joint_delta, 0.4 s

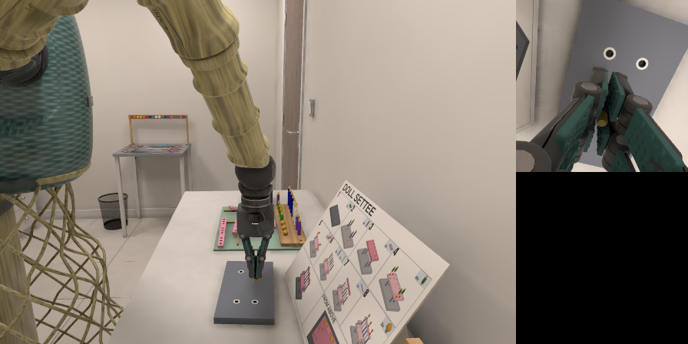R joints 115 53 25 117 -97 -43 -16, 585 -367 92, 0 1 -100, -96 27 0, 4. Torso joints 821. Base. Camera 412 -1042 493, 25 94 -25, 97 -25 0

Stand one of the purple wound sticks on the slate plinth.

R501507493498497504493496 B500500500
